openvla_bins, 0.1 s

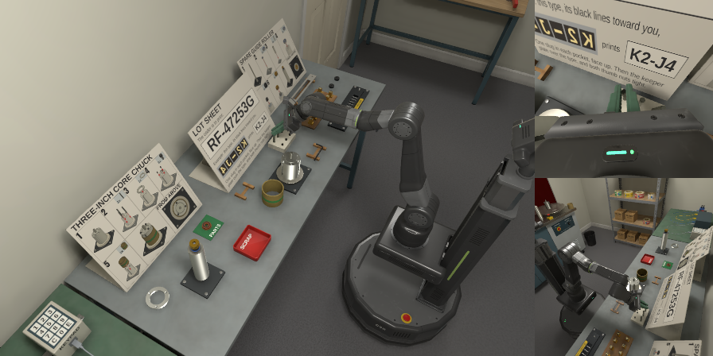R 32 -198 1747, -71 44 55, 3 -76 65, 8. Base. Camera 1293, 0 -65 -76

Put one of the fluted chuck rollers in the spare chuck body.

128 125 125 128 128 128 0 128 128 128
